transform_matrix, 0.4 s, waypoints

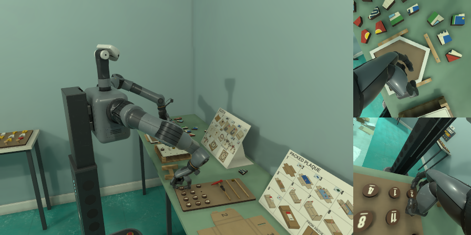R 323 -310 11, 1 0 -100, -71 70 -1, 15, tips 17 24 108, 26 68 109, 6 44 75, -13 41 66. L 601 355 107, 8 -70 -71, -8 -71 70, 14, tips 17 -25 107, 26 -68 109, 6 -44 74, -13 -40 67. Base. Camera -291 -1381 830, 46 83 -32, 87 -49 -2
right matrix: -0.702 -0.712 0.011 0.323 -0.712 0.702 0.002 -0.310 -0.009 -0.006 -1.000 0.011; gripper: 0.015; thumb: 0.017 0.024 0.108; index: 0.026 0.068 0.109; middle: 0.006 0.044 0.075; ring: -0.013 0.041 0.066
left matrix: 0.993 -0.084 0.077 0.601 -0.005 -0.710 -0.704 0.355 0.114 0.699 -0.706 0.107; gripper: 0.014; thumb: 0.017 -0.025 0.107; index: 0.026 -0.068 0.109; middle: 0.006 -0.044 0.074; ring: -0.013 -0.040 0.067
base: 0.000 0.000 0.000

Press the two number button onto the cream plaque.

right matrix: -0.703 -0.711 0.012 0.323 -0.711 0.703 0.001 -0.310 -0.009 -0.007 -1.000 0.007; gripper: 0.014; thumb: 0.018 0.026 0.108; index: 0.026 0.067 0.109; middle: 0.006 0.044 0.074; ring: -0.013 0.041 0.067
left matrix: 0.993 -0.084 0.078 0.601 -0.005 -0.710 -0.704 0.355 0.114 0.699 -0.706 0.108; index: 0.026 -0.067 0.109
